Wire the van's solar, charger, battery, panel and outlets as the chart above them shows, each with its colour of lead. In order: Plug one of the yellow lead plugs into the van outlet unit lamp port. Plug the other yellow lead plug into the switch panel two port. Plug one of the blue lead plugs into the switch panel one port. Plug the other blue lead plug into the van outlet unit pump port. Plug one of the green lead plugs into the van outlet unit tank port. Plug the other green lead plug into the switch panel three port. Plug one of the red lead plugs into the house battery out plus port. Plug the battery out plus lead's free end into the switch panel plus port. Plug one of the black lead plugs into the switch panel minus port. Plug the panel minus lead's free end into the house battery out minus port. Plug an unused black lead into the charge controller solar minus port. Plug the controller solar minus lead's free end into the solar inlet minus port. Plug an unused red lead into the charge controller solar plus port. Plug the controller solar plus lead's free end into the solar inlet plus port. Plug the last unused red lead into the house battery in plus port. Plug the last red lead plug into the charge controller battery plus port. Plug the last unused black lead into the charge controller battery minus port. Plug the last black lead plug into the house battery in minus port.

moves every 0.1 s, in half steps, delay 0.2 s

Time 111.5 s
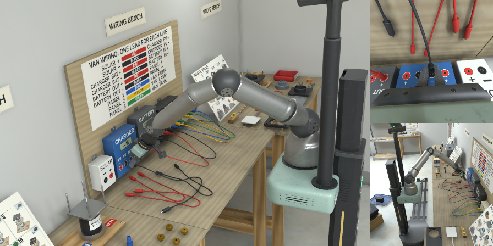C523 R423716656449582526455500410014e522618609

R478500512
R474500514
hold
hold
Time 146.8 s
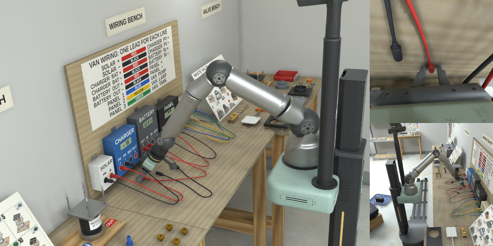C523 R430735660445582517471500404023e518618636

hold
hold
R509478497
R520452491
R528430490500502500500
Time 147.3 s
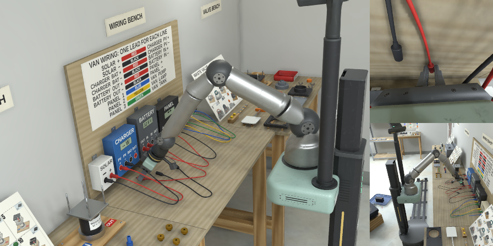C523 R430735660445582517471500404014e518618636

R532424492501504498500
R528420504501508498500
R522428521500512500500
R502460552500516500500
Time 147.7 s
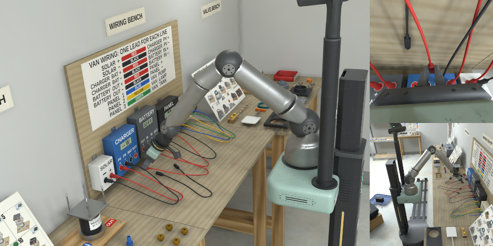C523 R437717659446582519468500405014e529605627

R482494572500520500500
R472518561500516500500
R475524539500508500500
R485518516
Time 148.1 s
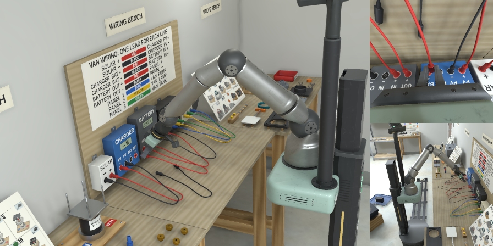C523 R435713670448582524457500410014e529605625

hold
hold
R500500500
R497500501
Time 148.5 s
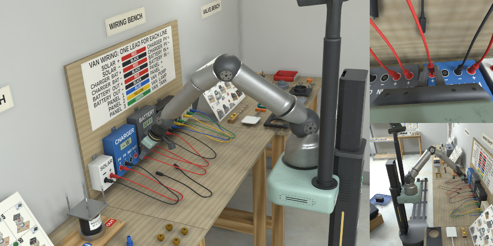C523 R433716673449582525455500411014e525610626

R490498505
R482498510e489516488
R479498510e488518490
R479498510e489516498
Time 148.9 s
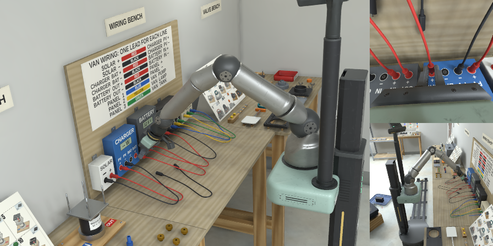C523 R431716674449582525455500411014e524610626

R476498511502500501500e489514502
R473498511
R473498511
hold
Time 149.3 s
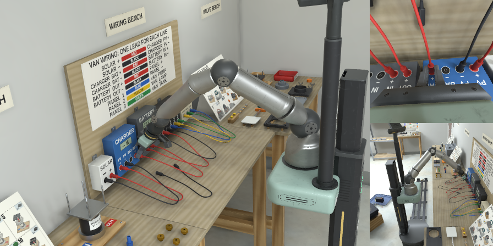C523 R428716675450583525455500411014e522614624

hold
R491498503
R501500498
hold
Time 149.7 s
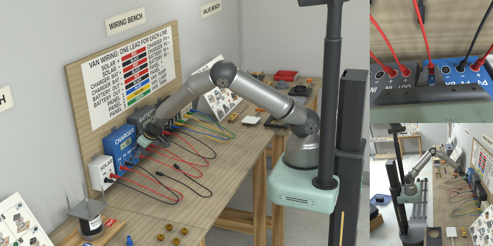C523 R428716675451583525455500411014e521615624

R502500497
hold
hold
R503500499500500500517
hold
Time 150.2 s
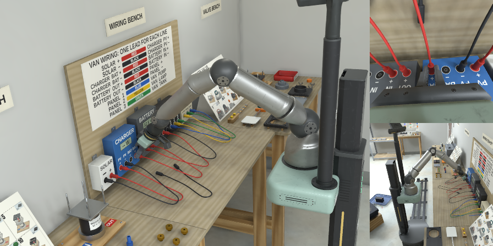C523 R428716675449582526455500411014e522614625

hold
hold
R508490495
R518472490500502500500
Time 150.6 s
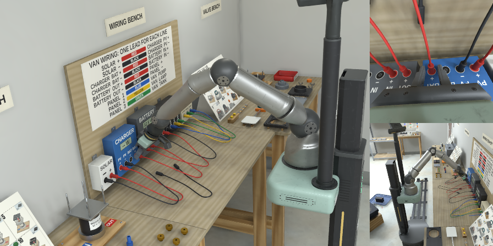C523 R428716675449582526455500411031e522614625

R539460487500506500476
R561462487500510500500
R576474490500516500500
R583490494500518500500
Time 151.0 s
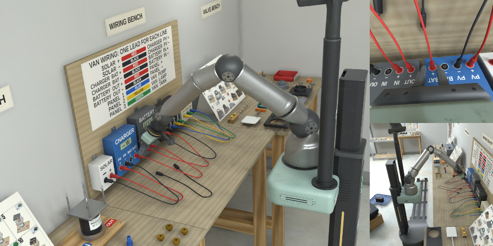C523 R435710673450582527452500412010e526609622

R573508498498518499500
R553520503498514499500
R527520503501508498500
R511510502
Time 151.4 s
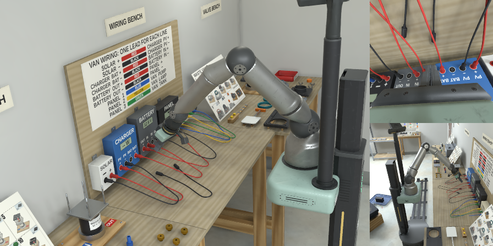C523 R451709672453582533442499419003e535602615

R503502499500502500500
hold
hold
R516496479500502500527
